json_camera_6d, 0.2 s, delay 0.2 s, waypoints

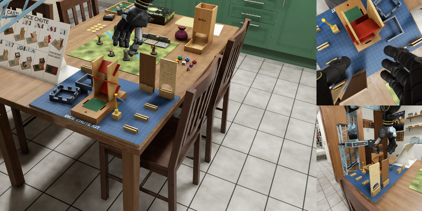R -140 -259 1423, -37 84 39, -53 -54 66, 66, tips 0 -52 176, 30 38 178, 0 37 178, -30 38 178. Base. Camera 855, 5 -82 -57
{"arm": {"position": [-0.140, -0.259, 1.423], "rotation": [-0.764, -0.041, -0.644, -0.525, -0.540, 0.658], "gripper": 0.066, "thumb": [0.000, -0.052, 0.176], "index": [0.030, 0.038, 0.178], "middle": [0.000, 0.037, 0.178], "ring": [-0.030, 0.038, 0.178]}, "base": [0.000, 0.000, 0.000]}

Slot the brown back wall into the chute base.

{"arm": {"position": [-0.104, -0.266, 1.427], "rotation": [-0.938, -0.118, -0.325, -0.185, -0.623, 0.760], "gripper": 0.039, "thumb": [0.000, -0.035, 0.176], "index": [0.030, 0.026, 0.178], "middle": [0.000, 0.026, 0.178], "ring": [-0.030, 0.027, 0.178]}, "base": [0.000, 0.000, 0.000]}
